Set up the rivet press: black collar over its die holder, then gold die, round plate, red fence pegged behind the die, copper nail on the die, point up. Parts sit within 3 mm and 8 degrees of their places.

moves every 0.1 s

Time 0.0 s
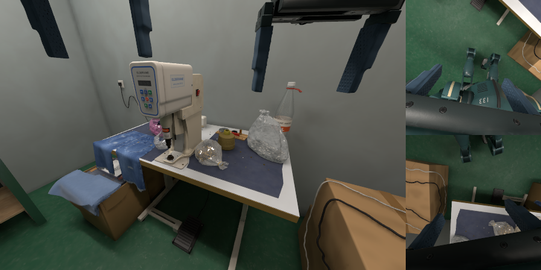C524 R537508300500600499400500506110e590481255 L468497300501600500600499494110e420478256 E504525

hold
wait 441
R503502501501504500500
R506504501502509499500
R510506502502513499500
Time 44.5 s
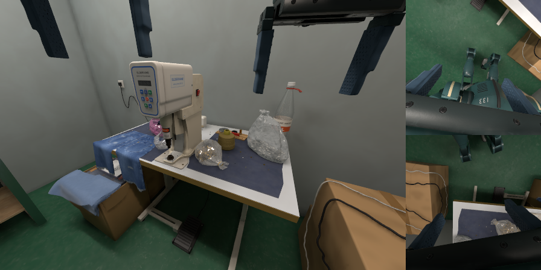C524 R538509300501600501401500513110e590481254 L468497300501600500600499494110e420478256 E504525

R513507503503516498500
R514507503504518498500e510503494
R514508502504519498500e511504496
R515508503504519498500e511504497
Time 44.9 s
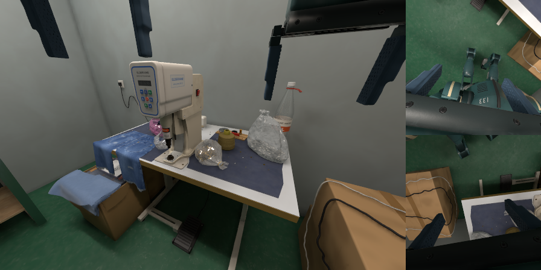C524 R544512301504600505407502538110e594482252 L468497300501600500600499494110e420478256 E504525

R515508503503519498500e511506499
R514508502503518499500e510505498
R514508503504518499500e510505499
R514507503504519498500e510506500
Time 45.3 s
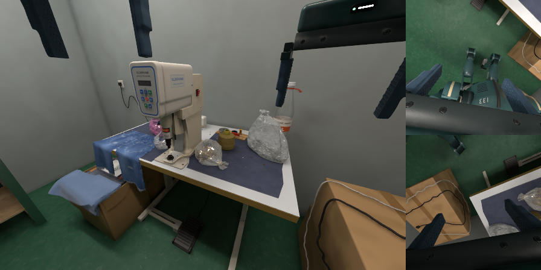C524 R550516303508599509421501562110e599485251 L468497300501600500600499494110e420478256 E504525

R514508502504519498500
R514508502504518499500
R514508502505518499500e511507499
R514508503505518499500
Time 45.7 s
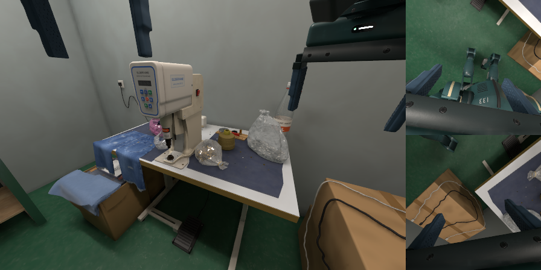C524 R556519304513598512442498581110e603487250 L468497300501600500600499494110e420478256 E504525

R514508504505518499500
R514507503505518500500e510507498
R514507502506518500500e512509500
R515508502506518500500e510506497
